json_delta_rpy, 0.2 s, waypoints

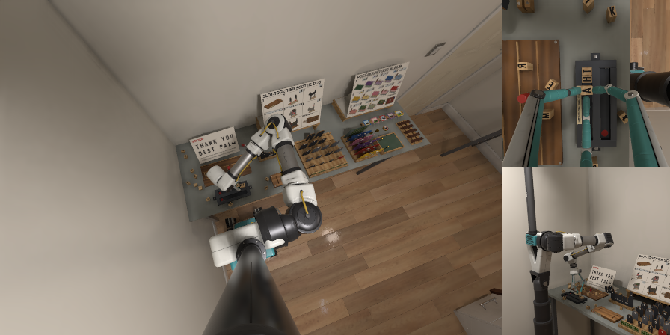R 336 -11 61, 0 -24 -97, -86 50 -12, 18, tips 0 -18 199, 16 10 200, -7 4 197. Base. Camera 31 -20 1140, 34 -11 -93, -31 -95 0

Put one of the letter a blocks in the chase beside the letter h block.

{"arm": {"position": {"x": -0.4, "y": -1.0, "z": -6.1}, "rotation": {"roll": 0.2, "pitch": 0.0, "yaw": 0.8}, "grip": 0.01, "thumb": {"thumb_x": 0.0, "thumb_y": 5.9, "thumb_z": -1.5}, "index": {"index_x": -6.1, "index_y": -8.3, "index_z": -2.4}, "middle": {"middle_x": 0.1, "middle_y": 0.3, "middle_z": -0.7}}, "base": {"forward": 0.1, "left": 0.0, "turn_left": 0.0}}
